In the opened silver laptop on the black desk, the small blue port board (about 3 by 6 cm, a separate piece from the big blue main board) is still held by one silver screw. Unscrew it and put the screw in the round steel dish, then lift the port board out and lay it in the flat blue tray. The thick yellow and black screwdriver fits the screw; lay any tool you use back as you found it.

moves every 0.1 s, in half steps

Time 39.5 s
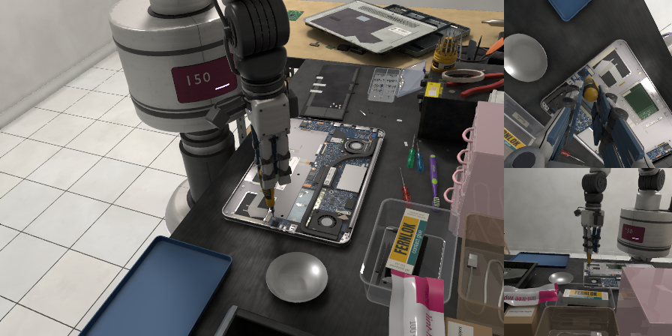C539 R499622402502600501464500593020e479493448

R496510507501386498500
R496510507501386498500
R494510506500386500500
R495510504500388500500
R493510503500404500500
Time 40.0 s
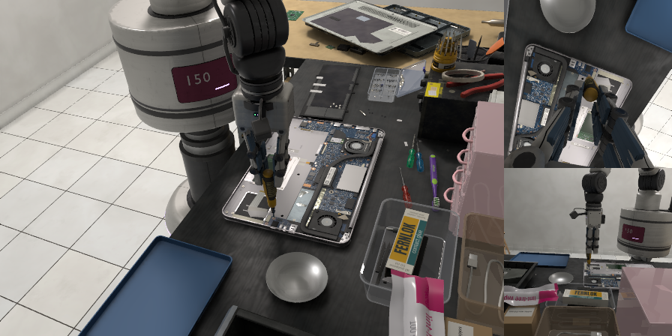C539 R498622403501600502402500518020e479493448

R495508501502422501500
R497494501502454501500
R499480502
R499478502
hold
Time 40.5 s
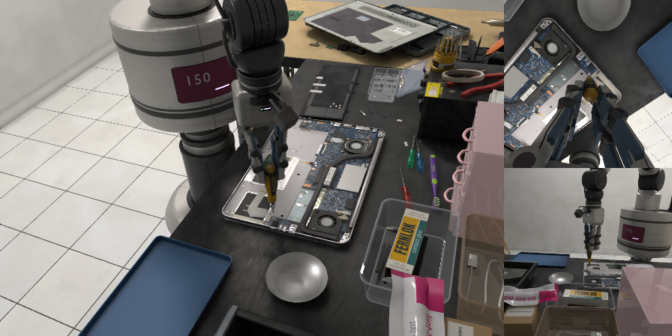C539 R497619404499600503402500481020e479491449

hold
hold
R503498499500528500500
R504498498498558499500
R504498498498580499500
